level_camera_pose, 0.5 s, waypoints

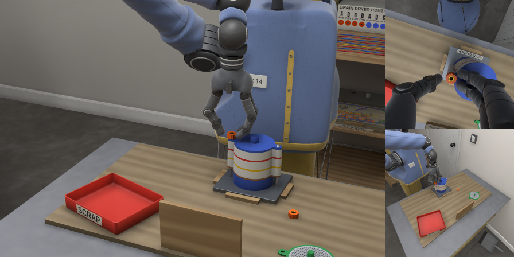R 97 702 1558, 0 100 -1, 98 0 -20, 31, tips 0 -28 176, 15 26 178, -15 26 178. Base. Camera 874, 0 41 91, 100 1 0
R524675639500600499598500480031t500500500i500500500m500500500 B500500500

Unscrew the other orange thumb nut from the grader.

R525675640500600499543499410032i500501500
